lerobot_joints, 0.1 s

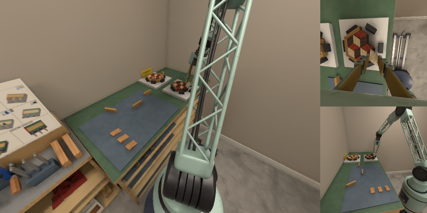R joints 69 31 97 13 51 19, 364 -708 135, 17 4 -98, -98 12 -17, 35. Torso joints 23. Base. Head -52 41. Camera 32 144 601, 47 -59 -66, -79 -62 0
{"j1.pos": 69.1, "j2.pos": 31.1, "j3.pos": 97.3, "j4.pos": 13.2, "j5.pos": 50.7, "j6.pos": 19.2, "grip.pos": 20, "t1.pos": 22.8, "forward.pos": 0.0, "left.pos": 0.0, "turn_left.pos": 0.0, "pan.pos": -51.9, "tilt.pos": 41.0}

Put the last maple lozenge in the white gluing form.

{"j1.pos": 68.4, "j2.pos": 34.1, "j3.pos": 91.9, "j4.pos": 9.9, "j5.pos": 51.6, "j6.pos": 17.8, "grip.pos": 17, "t1.pos": 22.7, "forward.pos": 0.0, "left.pos": 0.0, "turn_left.pos": 0.0, "pan.pos": -51.8, "tilt.pos": 41.1}
